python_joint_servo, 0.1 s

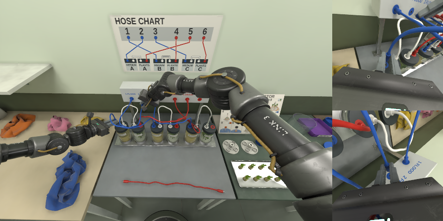R joints 92 -8 -116 56 -29 3 -9, 698 141 281, 40 52 -75, 1 82 57, 12. L joints 63 60 -107 96 17 -5 74, 618 314 208, 76 -52 -39, -56 -83 1, 12. Torso joints 884. Base. Head 0 45. Camera 132 1 783, 71 0 -70, 0 -100 0
right.servo_j([1.601, -0.134, -2.022, 0.970, -0.507, 0.056, -0.158])
right.gripper.move(0.012)
left.servo_j([1.107, 1.050, -1.865, 1.680, 0.291, -0.080, 1.290])
left.gripper.move(0.012)
torso.move(0.884)
base.move(0.000, 0.000, 0.000)
head.move(-0.001, 0.782)

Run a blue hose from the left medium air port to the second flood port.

right.servo_j([1.600, -0.131, -2.023, 0.971, -0.506, 0.055, -0.159])
right.gripper.move(0.000)
left.servo_j([1.106, 1.046, -1.864, 1.679, 0.291, -0.083, 1.290])
left.gripper.move(0.000)
base.move(0.000, 0.000, 0.001)
